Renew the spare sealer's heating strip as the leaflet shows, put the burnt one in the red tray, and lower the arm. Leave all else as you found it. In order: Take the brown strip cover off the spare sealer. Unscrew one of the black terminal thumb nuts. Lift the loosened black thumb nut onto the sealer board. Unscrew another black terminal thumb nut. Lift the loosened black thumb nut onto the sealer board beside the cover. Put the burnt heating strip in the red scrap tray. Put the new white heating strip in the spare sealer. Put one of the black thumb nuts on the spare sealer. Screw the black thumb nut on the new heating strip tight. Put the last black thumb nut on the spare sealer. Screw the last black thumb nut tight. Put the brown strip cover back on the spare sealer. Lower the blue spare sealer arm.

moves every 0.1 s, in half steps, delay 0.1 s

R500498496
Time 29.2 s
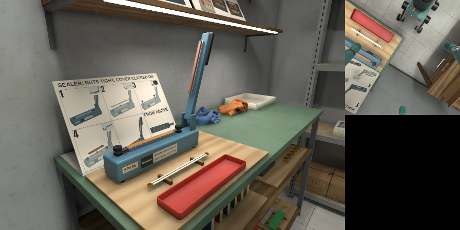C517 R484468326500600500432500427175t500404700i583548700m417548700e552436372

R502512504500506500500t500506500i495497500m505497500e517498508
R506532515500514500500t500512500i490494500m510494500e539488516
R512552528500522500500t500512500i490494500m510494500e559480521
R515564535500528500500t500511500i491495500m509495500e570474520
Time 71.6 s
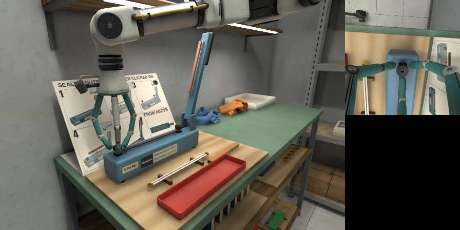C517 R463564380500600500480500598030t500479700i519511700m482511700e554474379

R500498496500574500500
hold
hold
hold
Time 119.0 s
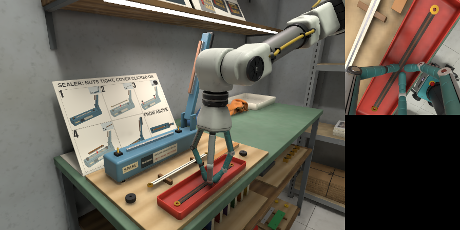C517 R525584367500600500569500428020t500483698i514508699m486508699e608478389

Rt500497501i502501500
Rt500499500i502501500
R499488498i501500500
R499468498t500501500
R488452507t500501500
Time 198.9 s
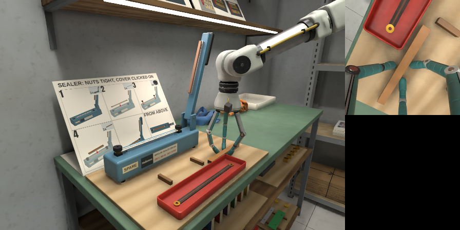C517 R546584411500600500429500571032t500479701i520511699m481512700e625470386

Rt500507499
Rt500506499
Rt500506499
Rt500506499i499498501m500498500
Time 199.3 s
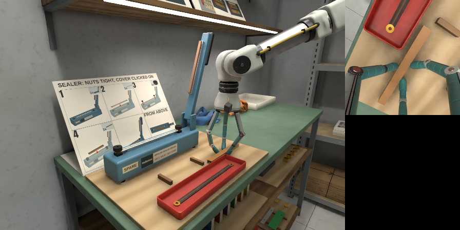C517 R546584411500600500429500571028t500484701i520512699m481512700e625470386

Rt500507499i499497501m501496499
Rt500507498i499495500m501494498
R501492497t500509497i498494499m501493498
R501482497i498493498m501492498
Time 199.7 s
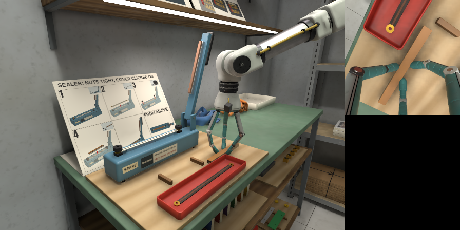C517 R546584411500600500429500571027t500486701i519512700m481512699e625470386

R499474498i499493498m502492499
R499468498
R498472496
hold
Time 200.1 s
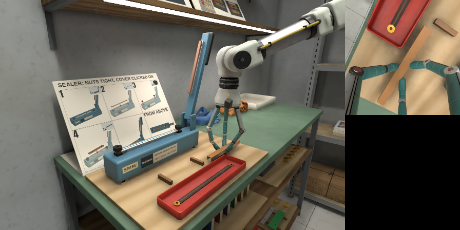C517 R546580411499600500429500571027t500485701i519511699m481511699e626469385

hold
R501496497
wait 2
R475486491
R447474483
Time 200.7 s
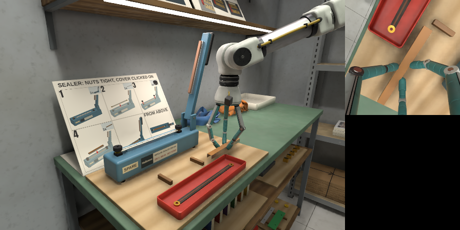C517 R546579411500600500429500571027t500485701i519511699m481511699e626469385

R412460477
R390452471e411480521
R376446468e398476520
R370448466e393476515
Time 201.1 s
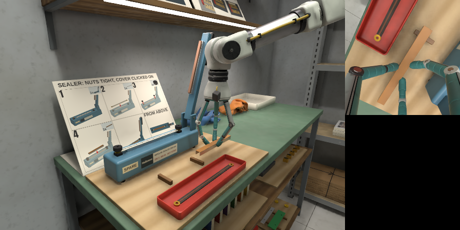C517 R534574408500600500429500571027t500485701i519511699m481511699e617467388

R368452465500502500500e385482510
R366456466
R364462467
R367468470
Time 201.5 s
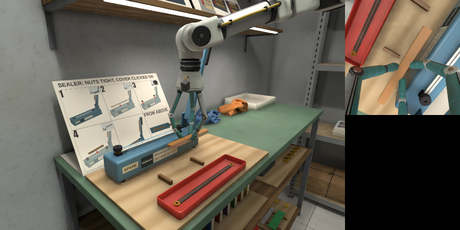C517 R512566403500600500430500571027t500485701i519511699m481511699e597463389

R384474473
R406480479e411496486
R444486485
hold
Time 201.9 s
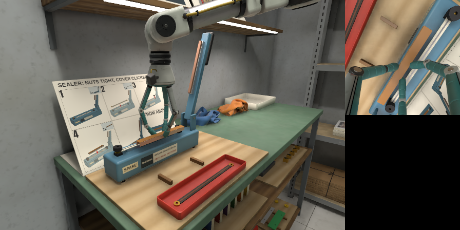C517 R491562399500600499430501571027t500485701i519511699m481511699e579463388

hold
R499496498
hold
hold
